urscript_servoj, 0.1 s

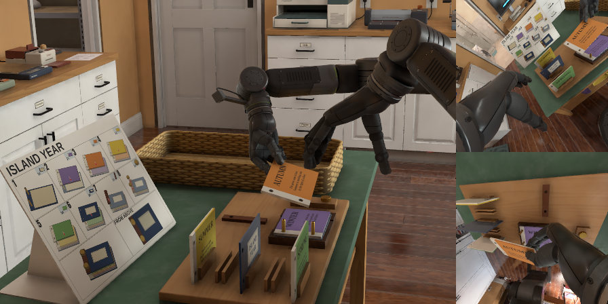R joints 85 36 -81 56 121 -96 69, 519 -171 170, -59 77 -25, 27 -11 -96, 1, tips 15 39 124, 23 55 125, 7 54 124, -10 42 56, -22 41 51. L joints 111 70 -77 133 -92 82 -132, 370 218 302, 0 0 -100, -95 31 0, 96, tips 15 12 123, 21 -106 124, 4 -106 125, -13 -107 122, -28 -104 102. Torso joints 277. Base. Camera 390 1337 667, 15 -94 -29, -99 -15 -3
servoj([1.4890, 0.6316, -1.4211, 0.9765, 2.1146, -1.6715, 1.2004]) # right
rq_move(253) # right
set_thumb([0.015, 0.039, 0.124]) # right
set_index([0.023, 0.055, 0.125]) # right
set_middle([0.007, 0.054, 0.124]) # right
set_ring([-0.010, 0.042, 0.056]) # right
set_little([-0.022, 0.041, 0.051]) # right
servoj([1.9404, 1.2152, -1.3428, 2.3229, -1.6060, 1.4323, -2.3035]) # left
rq_move(0) # left
set_thumb([0.015, 0.012, 0.123]) # left
set_index([0.021, -0.106, 0.124]) # left
set_middle([0.004, -0.106, 0.125]) # left
set_ring([-0.013, -0.107, 0.122]) # left
set_little([-0.028, -0.104, 0.102]) # left
set_torso([0.277])
set_base([0.000, 0.000, 0.0000])

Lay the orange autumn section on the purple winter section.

servoj([1.4280, 0.5994, -1.4609, 0.8189, 2.1600, -1.8058, 1.1928]) # right
rq_move(255) # right
set_thumb([0.017, 0.058, 0.116]) # right
set_index([0.021, 0.046, 0.122]) # right
set_middle([0.006, 0.046, 0.121]) # right
set_ring([-0.011, 0.042, 0.056]) # right
set_little([-0.021, 0.041, 0.052]) # right
